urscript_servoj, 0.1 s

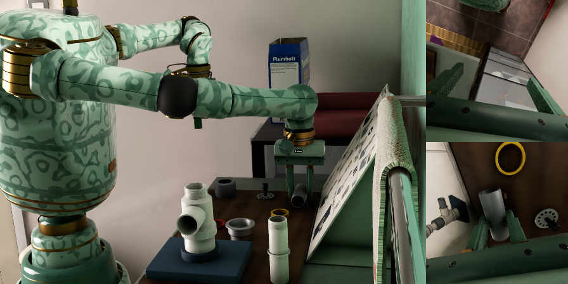R joints 89 6 -93 43 -123 95 106, 633 -95 39, 0 0 -100, -99 12 0, 31. L joints 104 53 -95 135 123 -105 115, 364 192 153, 0 0 -100, 0 100 0, 110. Torso joints 269. Base. Camera 634 -1375 514, -15 95 -26, 99 14 -6
servoj([1.5562, 0.1025, -1.6207, 0.7431, -2.1453, 1.6520, 1.8441]) # right
rq_move(184) # right
servoj([1.8204, 0.9226, -1.6656, 2.3624, 2.1435, -1.8280, 2.0138]) # left
rq_move(0) # left
set_torso([0.269])
set_base([0.000, 0.000, 0.0000])

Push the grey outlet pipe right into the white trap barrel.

servoj([1.5554, 0.1041, -1.6204, 0.7430, -2.1457, 1.6500, 1.8442]) # right
rq_move(202) # right
set_base([0.000, 0.000, 0.0001])
